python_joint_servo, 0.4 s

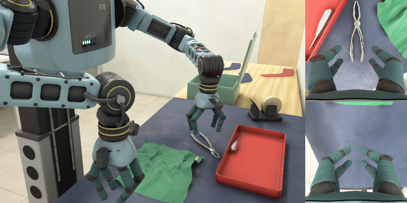R joints 59 77 -81 127 71 -78 51, 357 -283 100, 0 0 -100, 100 0 0, 22, tips 19 -19 131, 19 19 131, -19 19 131, -19 -19 131. L joints 54 47 -76 106 64 -85 97, 429 181 61, -1 1 -100, -77 -64 0, 67, tips 19 42 131, 19 -42 131, -19 -42 131, -19 42 131. Torso joints 811. Base. Camera 623 -688 485, -39 85 -35, 91 42 1
right.servo_j([1.028, 1.337, -1.410, 2.210, 1.244, -1.355, 0.898])
right.gripper.move(0.022)
right.move_thumb(0.019, -0.019, 0.131)
right.move_index(0.019, 0.019, 0.131)
right.move_middle(-0.019, 0.019, 0.131)
right.move_ring(-0.019, -0.019, 0.131)
left.servo_j([0.951, 0.822, -1.323, 1.846, 1.115, -1.483, 1.692])
left.gripper.move(0.067)
left.move_thumb(0.019, 0.042, 0.131)
left.move_index(0.019, -0.042, 0.131)
left.move_middle(-0.019, -0.042, 0.131)
left.move_ring(-0.019, 0.042, 0.131)
torso.move(0.811)
base.move(0.000, 0.000, 0.000)

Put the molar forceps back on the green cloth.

right.servo_j([1.029, 1.335, -1.410, 2.210, 1.244, -1.357, 0.900])
right.move_index(0.019, 0.020, 0.130)
left.servo_j([0.927, 0.816, -1.335, 1.828, 1.090, -1.455, 1.698])
